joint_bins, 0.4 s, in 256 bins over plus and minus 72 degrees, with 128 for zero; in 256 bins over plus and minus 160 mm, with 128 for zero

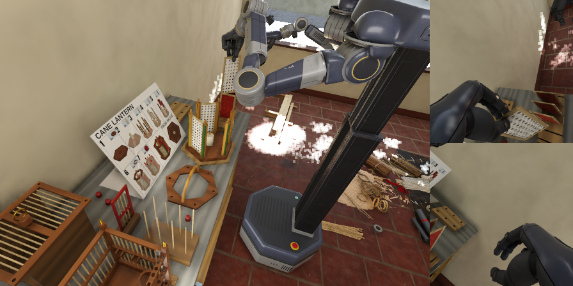R joints -63 -54 96 121 77 -55 -18, 417 -352 337, 35 7 -93, 91 19 36, 19, tips 15 30 124, 24 64 126, 7 64 125, -10 40 66, -22 39 59. L joints 14 72 -59 96 55 -87 22, 499 -33 390, 2 -1 -100, -70 72 -2, 0, tips 15 -39 125, 24 -53 126, 6 -53 126, -11 -43 56, -22 -42 51. Torso joints 722. Base. Camera 307 938 735, 17 -74 -65, -95 -30 9

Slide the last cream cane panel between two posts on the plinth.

128 128 128 128 128 128 128 51 128 128 128 128 128 128 128 128 128 128 128 128 128 128 128 139 137 127 152 119 98 179 0 128 128 128 128 128 128 128 128 128 128 128 128 128 128 128 127 128 128 128
